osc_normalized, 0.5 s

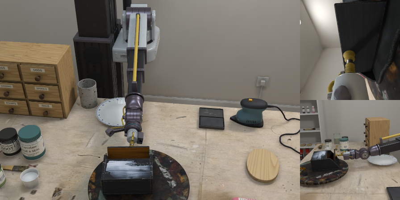R 160 -901 865, 12 -99 2, -18 -4 -98, 0. Camera 351 -1829 1758, -11 81 -58, 99 13 0

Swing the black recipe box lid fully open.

[-0.002, 0.039, -0.009, -0.173, -0.026, 0.003, -1.00]
